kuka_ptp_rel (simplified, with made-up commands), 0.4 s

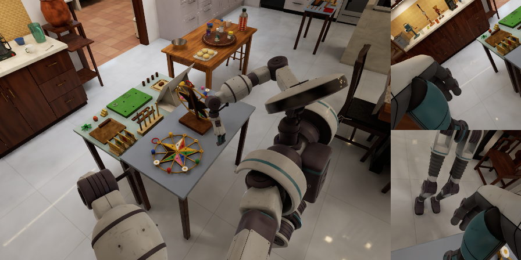R joints 100 55 -109 116 107 -70 -89, 476 -199 962, 15 -12 -98, -79 59 -19, 52, tips 21 22 153, 34 94 155, 9 94 155. L joints 77 108 -47 118 96 -66 15, 464 582 1333, 4 0 -100, -100 0 -4, 50, tips 21 -23 153, 34 -93 155, 9 -93 155. Torso joints 548. Base. Camera -61 690 2085, 44 -54 -71, -79 -62 -2

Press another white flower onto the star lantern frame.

R: PTP_REL {A1 0.21, A2 10.54, A3 0.08, A4 0.15, A5 2.15, A6 3.27, A7 3.87}
R: GRIP(52.2)
L: PTP_REL {A1 -0.03, A2 0.01, A3 -0.07, A4 0.01, A5 -0.02, A6 0.04, A7 -0.01}
L: GRIP(50.6)
